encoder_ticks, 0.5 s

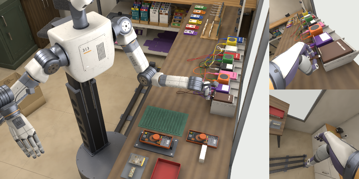R joints -14 59 56 126 75 -102 9, 360 -479 372, 0 0 -100, 100 0 0, 96, tips 15 -12 123, 21 106 124, 4 106 125, -13 107 122, -28 104 102. L joints 21 9 9 87 -40 -101 102, 527 472 94, 26 20 -94, 48 -88 -5, 2, tips 18 -34 106, 19 -58 108, 6 -45 63, -10 -43 56, -22 -41 51. Torso joints 788. Base. Camera 1174 -596 1237, -59 47 -66, 67 74 -6
1891,2717,2688,3481,2901,887,2151,96,15,-12,123,21,106,124,4,106,125,-13,107,122,-28,104,102,2289,2146,2154,3034,1596,897,3209,2,18,-34,106,19,-58,108,6,-45,63,-10,-43,56,-22,-41,51,788,0,0,2048

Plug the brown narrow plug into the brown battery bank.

1891,2718,2687,3481,2901,888,2152,96,15,-12,123,21,106,124,4,106,125,-13,107,122,-28,104,102,2298,2148,2155,3020,1597,903,3211,0,18,-41,103,20,-51,104,6,-45,63,-10,-43,56,-21,-41,51,788,0,0,2048
